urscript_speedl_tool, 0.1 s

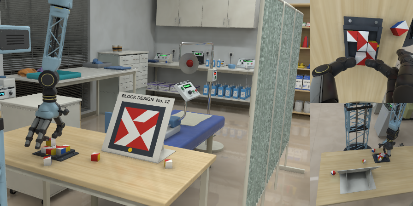R -459 494 1521, 0 100 -1, -46 -1 -89, 22, tips 0 -25 158, 30 105 171, 0 20 160, -30 105 171. Camera 559, 1 20 98, 100 -3 0

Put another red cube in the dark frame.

speedl(in_tool([0.008, -0.001, 0.024, 0.00, 0.00, 0.00]), a=5)
rq_move(243)
set_thumb([0.000, 0.000, 0.000])
set_index([0.000, 0.000, 0.000])
set_middle([0.000, 0.000, 0.000])
set_ring([0.000, 0.000, 0.000])
